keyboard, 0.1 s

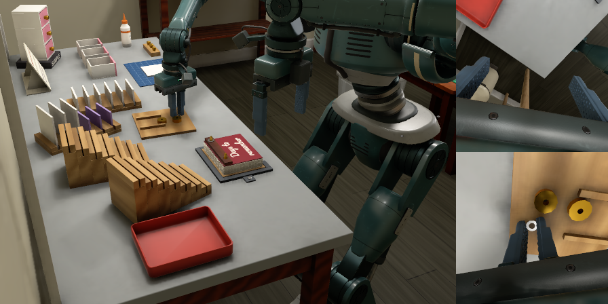R -142 644 1325, -1 100 1, -76 0 -64, 14. L 98 424 851, 0 100 -1, 67 1 74, 110. Base. Camera 1464, 0 51 86, 100 0 0

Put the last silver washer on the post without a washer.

R> d2 r9 s3 q1 x7
